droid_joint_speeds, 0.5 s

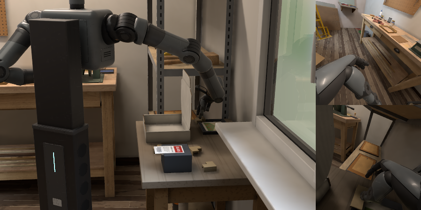R joints 43 61 -90 51 -11 34 104, 579 -381 40, -14 24 -96, 92 39 -3, 26, tips 17 17 124, 26 75 126, 6 44 74, -13 40 66. L joints -52 22 -31 141 -49 -76 157, 298 297 189, 74 -1 -68, 26 -92 30, 96, tips 17 13 122, 29 -106 123, 6 -107 125, -18 -107 121. Torso joints 809. Base. Camera -1459 -1079 699, 87 41 -27, 42 -91 0

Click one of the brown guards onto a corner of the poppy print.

[-0.01, -0.11, -0.01, -0.16, 0.04, 0.07, -0.04, 0.74, 0.000, 0.002, 0.000, 0.000, 0.000, 0.000, 0.000, 0.000, 0.000, 0.000, -0.001, 0.002, 0.02, -0.01, 0.00, -0.01, 0.00, -0.02, -0.01, 0.00, 0.000, 0.000, 0.000, 0.000, 0.000, 0.000, 0.000, 0.000, 0.000, 0.000, 0.000, 0.000, -0.001, 0.000, 0.000, 0.000]
